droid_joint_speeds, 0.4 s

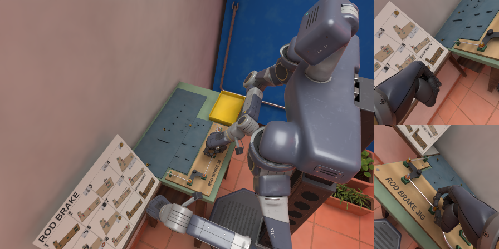R joints 45 38 -132 119 -11 -83 79, 288 -12 26, 4 0 -100, 96 29 4, 0, tips 11 36 107, 25 54 108, 7 44 69, -10 41 62, -22 41 56. L joints -66 -50 76 111 66 -60 -29, 362 338 66, -1 0 -100, -90 43 1, 0, tips 21 -44 80, 18 -47 124, 6 -44 74, -10 -40 66, -22 -39 60. Torso joints 658. Base. Camera 138 635 1005, 26 -59 -76, -92 -39 0

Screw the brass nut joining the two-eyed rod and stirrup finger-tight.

[0.00, 0.00, 0.00, 0.00, 0.00, 0.00, 0.00, 1.00, 0.007, -0.002, -0.002, -0.007, 0.003, 0.000, 0.000, 0.000, 0.000, 0.000, 0.000, 0.000, 0.000, 0.000, 0.000, 0.00, 0.00, 0.00, 0.00, 0.00, 0.00, 0.00, 1.00, 0.000, 0.000, 0.000, 0.000, 0.000, 0.000, 0.000, 0.000, 0.000, 0.000, 0.000, 0.000, 0.000, 0.000, 0.000, 0.000, 0.000, 0.000, 0.000]
